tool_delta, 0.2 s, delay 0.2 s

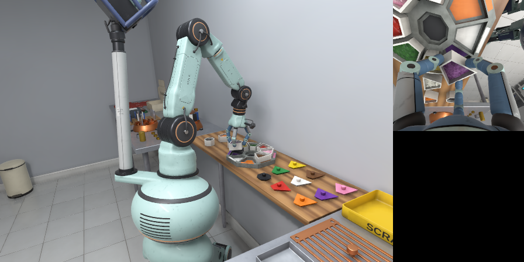R 159 433 1152, -13 99 4, -99 -12 -12, 53, tips 0 -40 146, 20 12 145, -34 21 146. Camera 512, -3 29 96, 100 9 0

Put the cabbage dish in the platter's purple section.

R501497522500500500485t500510498i493498498m512490496
